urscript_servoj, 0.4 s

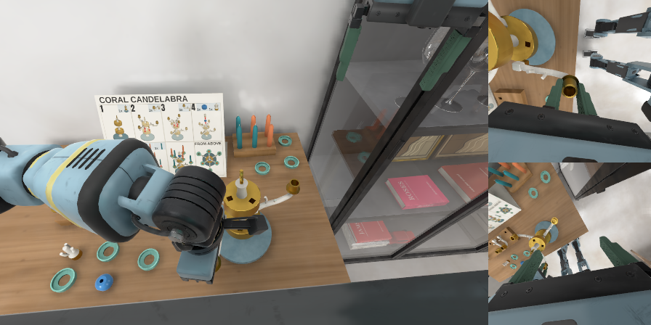R joints 139 46 -96 100 -64 104 -104, 430 -241 501, 0 -1 -100, -33 -94 1, 110. L joints 95 22 -92 130 -101 92 8, 273 46 222, -1 0 -100, -98 19 1, 27. Torso joints 484. Base. Camera 134 -7 663, 65 -5 -75, -8 -100 0
servoj([2.4251, 0.7969, -1.6697, 1.7437, -1.1118, 1.8213, -1.8228]) # right
rq_move(0) # right
servoj([1.6559, 0.3760, -1.6031, 2.2736, -1.7557, 1.6044, 0.1328]) # left
rq_move(193) # left
set_torso([0.484])
set_base([0.000, 0.000, 0.0000])

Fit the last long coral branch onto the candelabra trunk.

servoj([2.4225, 0.7970, -1.6707, 1.7440, -1.1125, 1.8193, -1.8232]) # right
servoj([1.6413, 0.2351, -1.6064, 2.1807, -1.7653, 1.6138, 0.1701]) # left
rq_move(254) # left
set_torso([0.485])
set_base([0.000, 0.000, -0.0001])
